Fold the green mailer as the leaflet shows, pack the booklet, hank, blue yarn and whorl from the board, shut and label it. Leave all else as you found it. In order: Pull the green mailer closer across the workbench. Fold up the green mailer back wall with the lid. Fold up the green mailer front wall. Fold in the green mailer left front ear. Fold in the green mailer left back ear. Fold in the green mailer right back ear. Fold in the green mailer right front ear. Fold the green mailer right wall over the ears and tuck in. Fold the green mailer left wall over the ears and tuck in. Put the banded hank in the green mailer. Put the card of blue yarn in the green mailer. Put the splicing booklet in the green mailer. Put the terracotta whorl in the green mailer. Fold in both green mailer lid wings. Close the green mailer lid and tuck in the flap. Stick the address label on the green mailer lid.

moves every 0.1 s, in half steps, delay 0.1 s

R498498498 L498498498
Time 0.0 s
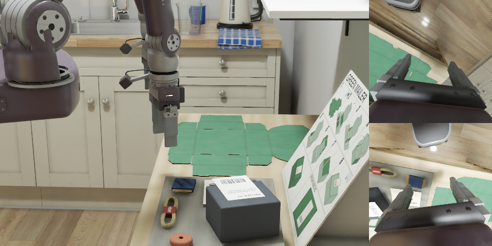C517 R488615594499600499470500595094e473491580 L476615701500600500469500595094e449498675

B500503499
B498509495
B497519490
B496528485
B495537480
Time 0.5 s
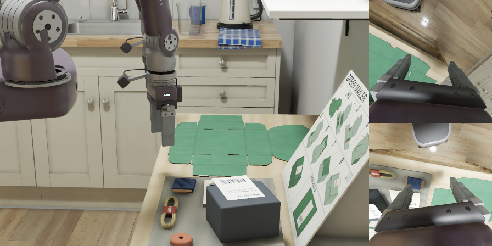C517 R485615598499600500473500596094e469491585 L477615705500600500472500596094e449498681

B493544476
B493551472
B492557469
B492561467
B492563466
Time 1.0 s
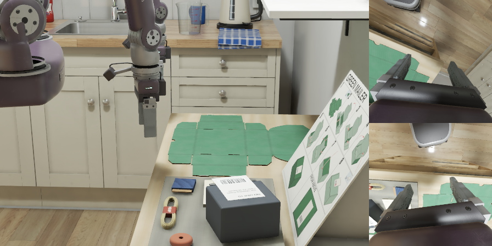C517 R475615614499600500482500598094e460491599 L477615721500600500482500598094e448498697

B491565465
B491566465
B491564466
B492561467
B492557469
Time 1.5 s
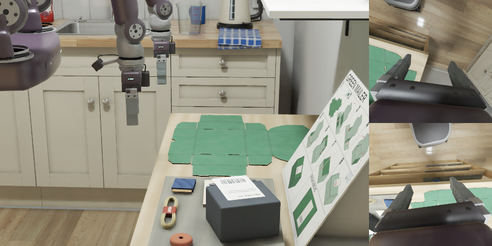C517 R464614639499600499497501600094e446491630 L482615746500600500496500600094e449498728

B493552472
B494546476
B494538480
B495530484
B497521488
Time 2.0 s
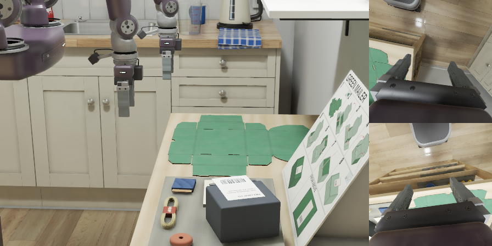C517 R459615655499600499505501600094e441491645 L486615759500600500504500600094e452498743

B498511493
hold
hold
hold
hold
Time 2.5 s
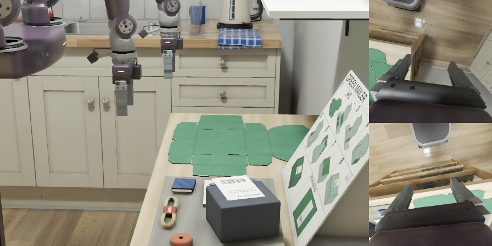C517 R458615656499600500507500600094e439491649 L487615761500600500506500600094e452498747

hold
R536494481499500494460 L526492480499500494460
R572488460499500486460 L554486459499500486460
R587486452499500484460 L565484450499500484460
R587486452499500484460 L565484452499500484460
